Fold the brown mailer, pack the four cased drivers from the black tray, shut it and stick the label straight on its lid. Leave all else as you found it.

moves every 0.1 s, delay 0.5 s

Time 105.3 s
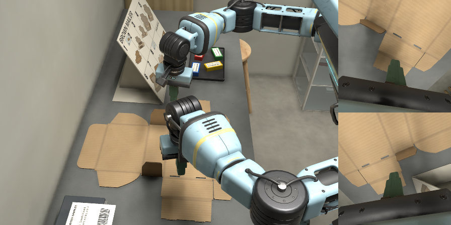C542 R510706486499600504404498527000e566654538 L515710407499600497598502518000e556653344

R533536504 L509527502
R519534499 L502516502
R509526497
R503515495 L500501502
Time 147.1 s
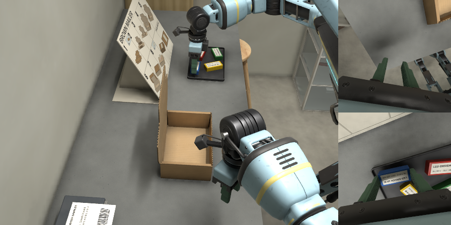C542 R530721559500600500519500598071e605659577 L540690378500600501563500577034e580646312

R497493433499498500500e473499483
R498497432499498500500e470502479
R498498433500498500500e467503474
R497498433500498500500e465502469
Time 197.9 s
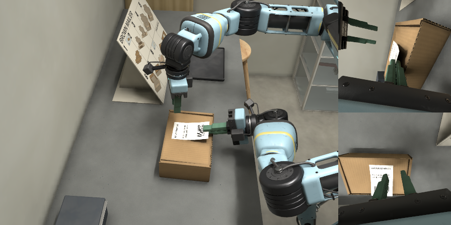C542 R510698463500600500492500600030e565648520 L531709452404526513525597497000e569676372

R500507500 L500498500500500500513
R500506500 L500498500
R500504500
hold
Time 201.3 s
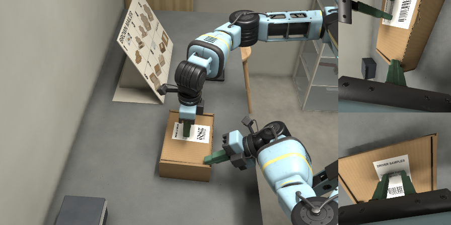C542 R520712453499600500514500599030e565656517 L530712422418556511556583493000e577666341

hold
hold
hold
R502488501e499490501 L501494500
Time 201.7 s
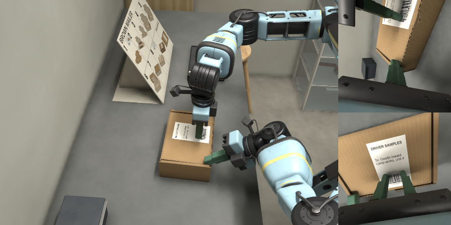C542 R529712452499600500514500599030e565657521 L530712422418556511555583493000e577666341

R504474505500500498500e499483505 L502481498500499497500
R512464519 L504469491503496495500
R524467533500500500530 L508466483507492491540
R532473544500500500500 L514469475511487486540
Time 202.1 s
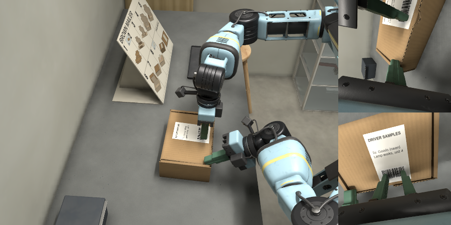C542 R532712452499600500514500599030e566658522 L530712422418556511556583493000e577666341

R535478549 L517474469514483482540
R535483548 L517478468514483482538
R532485543e524491543 L515481472512485485500e518485476
R525488533 L511486479510489488500
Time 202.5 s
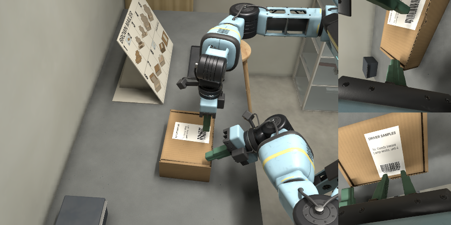C542 R535703455500600500514500599030e566652526 L531705421420559510559581496000e577662339

R517492523 L508490485507492491500
R508496512 L504496492503495495500
R502499504
hold
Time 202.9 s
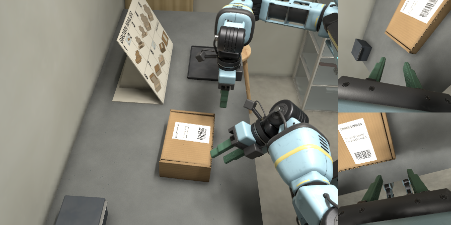C542 R549693475499600500514501599060e574649548 L537693409434575507574563524051e583655328

hold
hold
hold
hold
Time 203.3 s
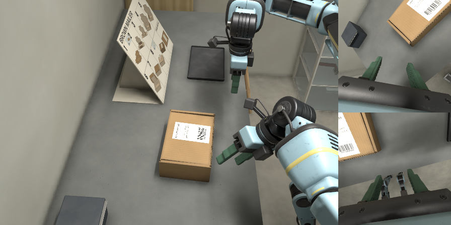C542 R557690485499600500514500599060e581647558 L541688402443582508577550540060e588651322

hold
hold
hold
hold
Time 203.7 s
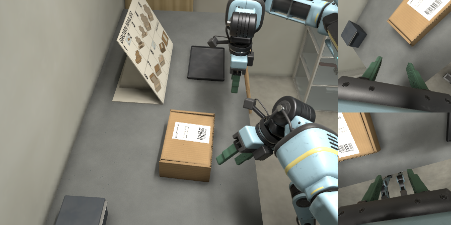C542 R557690485500600500514500599060e581647558 L541689402443582508577550540060e588651323

hold
hold
hold
hold
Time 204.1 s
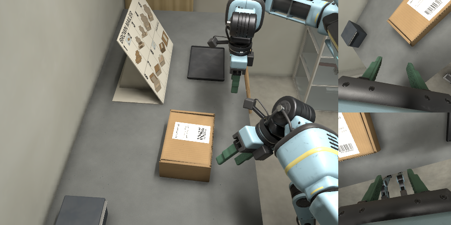C542 R557690485500600500514500599060e581647558 L541689402443582508577550540060e588651323

done
